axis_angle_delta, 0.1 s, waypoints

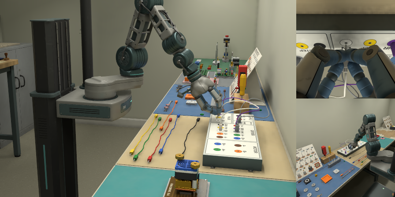R 570 14 86, 55 0 -83, 58 71 39, 6, tips 0 -7 157, 10 0 157, 0 18 156, -17 0 156. Base. Camera 617 -1551 525, -21 95 -24, 98 22 1

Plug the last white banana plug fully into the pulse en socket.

position: 0.0 0.0 0.0; rotation: -0.20 0.79 0.58 0.1; gripper: 0.0; thumb: 0.0 1.3 -0.8; index: -2.1 0.0 -1.3; middle: 0.0 -1.7 -0.9; ring: 1.6 0.0 -0.9
base: 0.0 0.0 0.0
